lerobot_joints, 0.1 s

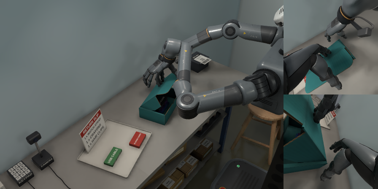R joints 101 8 -147 44 34 36 99, 681 125 91, 0 6 -100, 39 92 5, 90, tips 17 -7 124, 28 100 125, 6 100 125, -17 100 121. L joints 55 62 -43 115 73 -99 70, 538 179 202, -42 -9 -90, -88 -19 43, 96, tips 17 13 122, 29 -106 123, 6 -107 124, -18 -107 121. Torso joints 656. Camera -163 1241 1165, 50 -58 -64, -78 -62 -4
{"right_j1.pos": 101.0, "right_j2.pos": 8.0, "right_j3.pos": -147.1, "right_j4.pos": 44.1, "right_j5.pos": 34.1, "right_j6.pos": 35.6, "right_j7.pos": 99.4, "right_grip.pos": 94, "right_thumb_x.pos": 16.9, "right_thumb_y.pos": -6.8, "right_thumb_z.pos": 123.7, "right_index_x.pos": 28.4, "right_index_y.pos": 99.8, "right_index_z.pos": 124.9, "right_middle_x.pos": 5.6, "right_middle_y.pos": 100.1, "right_middle_z.pos": 124.8, "right_ring_x.pos": -17.3, "right_ring_y.pos": 99.7, "right_ring_z.pos": 120.8, "left_j1.pos": 54.8, "left_j2.pos": 61.6, "left_j3.pos": -43.3, "left_j4.pos": 114.9, "left_j5.pos": 73.0, "left_j6.pos": -99.3, "left_j7.pos": 69.6, "left_grip.pos": 100, "left_thumb_x.pos": 16.9, "left_thumb_y.pos": 12.8, "left_thumb_z.pos": 121.9, "left_index_x.pos": 29.1, "left_index_y.pos": -106.4, "left_index_z.pos": 123.3, "left_middle_x.pos": 5.6, "left_middle_y.pos": -106.8, "left_middle_z.pos": 123.9, "left_ring_x.pos": -18.0, "left_ring_y.pos": -107.1, "left_ring_z.pos": 121.0, "t1.pos": 655.9}

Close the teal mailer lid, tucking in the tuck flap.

{"right_j1.pos": 96.8, "right_j2.pos": 4.8, "right_j3.pos": -147.7, "right_j4.pos": 33.4, "right_j5.pos": 26.7, "right_j6.pos": 41.2, "right_j7.pos": 103.8, "right_grip.pos": 94, "right_thumb_x.pos": 17.0, "right_thumb_y.pos": -6.1, "right_thumb_z.pos": 123.8, "right_index_x.pos": 28.2, "right_index_y.pos": 99.8, "right_index_z.pos": 124.9, "right_middle_x.pos": 5.6, "right_middle_y.pos": 100.2, "right_middle_z.pos": 124.8, "right_ring_x.pos": -17.0, "right_ring_y.pos": 99.8, "right_ring_z.pos": 120.8, "left_j1.pos": 54.5, "left_j2.pos": 61.4, "left_j3.pos": -43.1, "left_j4.pos": 114.9, "left_j5.pos": 72.8, "left_j6.pos": -99.3, "left_j7.pos": 69.5, "left_grip.pos": 100, "left_thumb_x.pos": 17.1, "left_thumb_y.pos": 12.4, "left_thumb_z.pos": 122.0, "left_index_x.pos": 29.5, "left_index_y.pos": -105.6, "left_index_z.pos": 123.1, "left_middle_x.pos": 5.6, "left_middle_y.pos": -106.9, "left_middle_z.pos": 123.9, "left_ring_x.pos": -17.7, "left_ring_y.pos": -107.1, "left_ring_z.pos": 121.0, "t1.pos": 658.0}
